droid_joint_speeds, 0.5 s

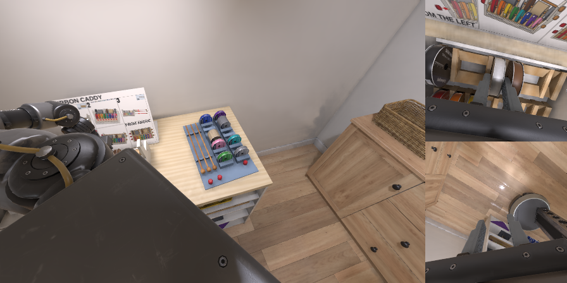R joints 130 56 -129 116 -77 17 44, 446 -414 314, 0 0 -100, -98 -18 0, 40. L joints 90 118 -121 100 -53 -10 -55, 127 711 82, 8 11 -99, 82 -57 1, 23. Torso joints 835. Base. Head 40 50. Camera 109 49 706, 49 41 -77, 64 -77 0

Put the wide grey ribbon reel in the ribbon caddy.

[0.00, 0.00, 0.00, 0.00, 0.00, 0.00, 0.00, 0.64, -0.19, 0.11, 0.53, 0.20, -0.31, 0.10, -0.10, 0.43, 0.000, 0.000, 0.000, 0.000, 0.00, 0.00]
